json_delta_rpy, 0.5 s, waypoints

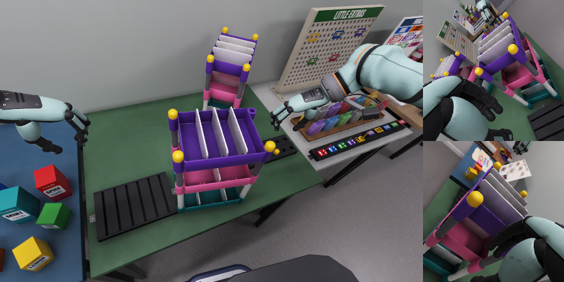R 433 -123 1080, 2 4 -100, 21 98 4, 37, tips 13 14 104, 18 64 105, 3 64 105. L 402 337 1139, 0 0 -100, -42 91 0, 21, tips 13 -22 104, 18 -56 105, 3 -56 105. Base. Camera 154 175 1437, 58 -22 -79, -22 -97 11

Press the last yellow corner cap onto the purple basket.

{"right": {"position": {"x": 75.0, "y": -99.3, "z": -140.7}, "rotation": {"roll": -1.4, "pitch": 0.5, "yaw": -5.1}, "thumb": {"thumb_x": 0.3, "thumb_y": -0.1, "thumb_z": 0.0}, "index": {"index_x": 0.1, "index_y": 0.0, "index_z": -0.1}, "middle": {"middle_x": -0.2, "middle_y": -0.3, "middle_z": 0.0}}, "left": {"position": {"x": 0.0, "y": 0.1, "z": -0.2}, "thumb": {"thumb_x": -0.2, "thumb_y": 0.2, "thumb_z": 0.0}, "index": {"index_x": 0.0, "index_y": -0.2, "index_z": 0.0}, "middle": {"middle_x": 0.0, "middle_y": -0.2, "middle_z": 0.1}}, "base": {"forward": -0.1, "left": 0.0, "turn_left": 0.0}}
